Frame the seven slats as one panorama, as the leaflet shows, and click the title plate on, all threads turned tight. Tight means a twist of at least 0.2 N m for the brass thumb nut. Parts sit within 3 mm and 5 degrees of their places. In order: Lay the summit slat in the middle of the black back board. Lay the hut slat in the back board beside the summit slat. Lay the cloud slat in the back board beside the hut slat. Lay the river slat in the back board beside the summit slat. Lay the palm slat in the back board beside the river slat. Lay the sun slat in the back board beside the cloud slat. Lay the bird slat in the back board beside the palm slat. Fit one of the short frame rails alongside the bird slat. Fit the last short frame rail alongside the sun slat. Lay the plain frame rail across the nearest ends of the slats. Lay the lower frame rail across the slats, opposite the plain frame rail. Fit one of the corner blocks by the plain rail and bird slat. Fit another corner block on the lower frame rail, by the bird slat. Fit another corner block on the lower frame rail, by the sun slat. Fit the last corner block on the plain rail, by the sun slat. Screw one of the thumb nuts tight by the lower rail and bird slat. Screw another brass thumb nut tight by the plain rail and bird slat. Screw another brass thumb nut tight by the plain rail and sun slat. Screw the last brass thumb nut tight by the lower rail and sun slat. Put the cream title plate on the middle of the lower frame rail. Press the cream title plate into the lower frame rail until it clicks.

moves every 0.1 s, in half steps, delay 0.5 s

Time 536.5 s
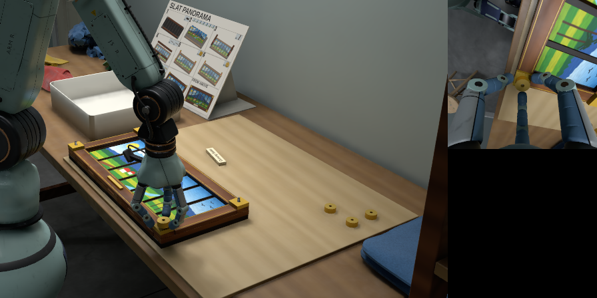C525 R475670533502600500588498547035t500474647i522513646m478513647e421541554

R500500500498380499500t500506500i496498500m504498500
R500500500498380499500
R500500500497388501500t500506500m504498500
R500500500499430502500t500506500i496498500m504498500
R500500500500476500500t500501499i496498500m504498500
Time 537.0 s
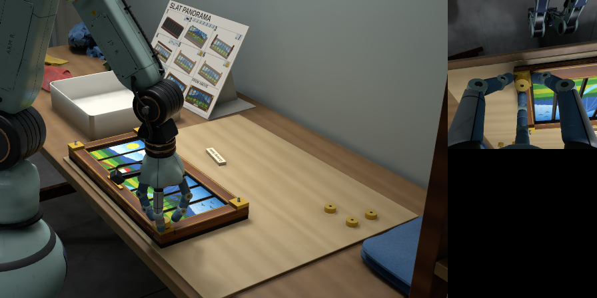C525 R475670533502600500496500600035t500474647i522513646m478513647e421541554

Rt500500499i496498500m504497500
Ri499499500m500500499
R500500500500508500500t500507498i496497498m506497497
R500500500500548500500t500512496i491495495m510494494
R500500500502594501500t500513496i489494494m512493494
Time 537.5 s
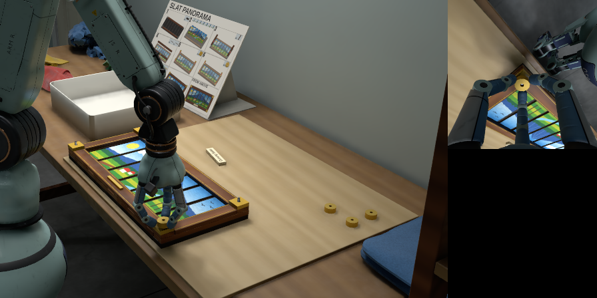C525 R475670532501600500421501561024t500480648i518511646m482510647e421541554

R497500501502614501500t500510496i490495495m510493495
R499498502500620500500t500511496i489494495m511492495
R499498502500620500500t500512495i488493494m513491494
R499500502502618501500m513491493
R500500500502618501500
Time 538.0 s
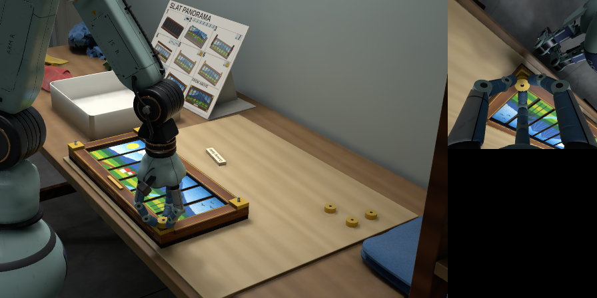C525 R475670532502600500438501578022t500481647i516509646m484510646e421541554

R500500500502620501500
R499500502501618498500i487493493
R499500502500618500500
R500500500502620501500
R500500500502618501500
